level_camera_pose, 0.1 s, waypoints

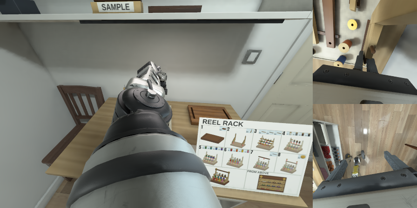R 396 298 -337, 0 100 0, 17 0 -99, 110. L 38 494 685, 0 100 0, 11 0 99, 11. Base. Head 80 37. Camera 562, 0 60 80, 100 0 0
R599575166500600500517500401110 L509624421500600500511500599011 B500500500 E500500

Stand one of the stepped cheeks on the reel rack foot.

R599574166 L509617421500600500511500599000
